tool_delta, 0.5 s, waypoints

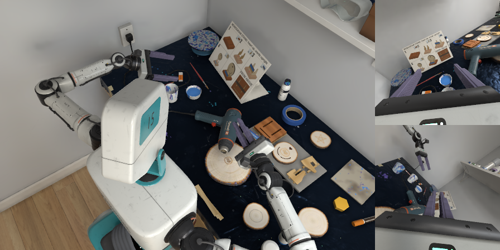R 187 928 677, -30 8 95, 68 -69 27, 12. L -68 986 1037, 89 38 23, 16 20 -97, 108. Base. Camera 1197, 0 81 59, 100 0 0

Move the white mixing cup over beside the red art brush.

R430496488444476534500 L393510482462453500500 B500500500
